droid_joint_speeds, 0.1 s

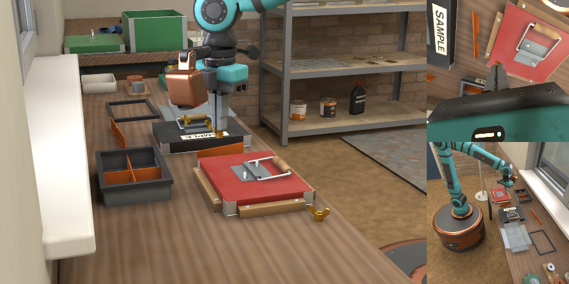R joints 46 -4 118 0 65 -60, 427 -375 108, 0 0 -100, -24 97 0, 3. Camera 990 430 421, -53 -78 -34, -82 57 -1

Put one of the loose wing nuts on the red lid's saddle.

[-0.14, -0.24, 0.35, 0.00, -0.10, 1.37, 1.00]
